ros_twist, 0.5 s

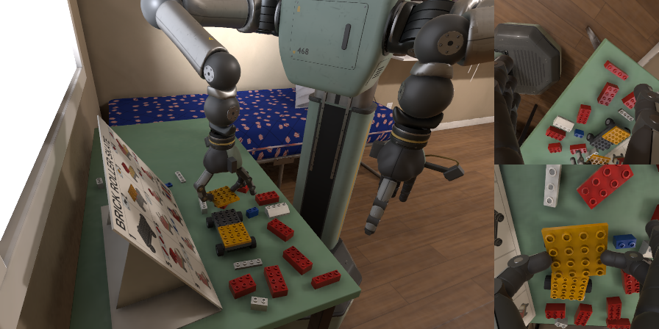R 473 -53 80, -2 0 -100, -94 33 2, 50, tips 0 -36 132, 23 79 145, 0 32 131, -23 79 145. L 379 298 171, 0 0 -100, 100 -1 0, 126, tips 0 76 145, 23 -74 147, 0 -74 147, -23 -74 147. Base. Camera 927 355 530, -70 -51 -50, -62 79 5

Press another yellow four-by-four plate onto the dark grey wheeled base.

right_twist: {linear: {x: 0.028, y: 0.049, z: -0.041}, angular: {x: 0.01, y: 0.01, z: -0.41}}
right_gripper: {position: 0.035}
right_thumb: {thumb_x: 0.000, thumb_y: 0.000, thumb_z: 0.000}
right_index: {index_x: 0.000, index_y: 0.000, index_z: 0.000}
right_middle: {middle_x: 0.000, middle_y: 0.000, middle_z: 0.000}
right_ring: {ring_x: 0.000, ring_y: 0.000, ring_z: 0.000}
left_twist: {linear: {x: 0.000, y: 0.001, z: 0.000}, angular: {x: 0.00, y: 0.00, z: 0.00}}
left_gripper: {position: 0.126}
left_thumb: {thumb_x: 0.000, thumb_y: 0.000, thumb_z: 0.000}
left_index: {index_x: 0.000, index_y: 0.000, index_z: 0.000}
left_middle: {middle_x: 0.000, middle_y: 0.000, middle_z: 0.000}
left_ring: {ring_x: 0.000, ring_y: 0.000, ring_z: 0.000}
cmd_vel: {linear: {x: 0.000, y: 0.000}, angular: {z: 0.000}}
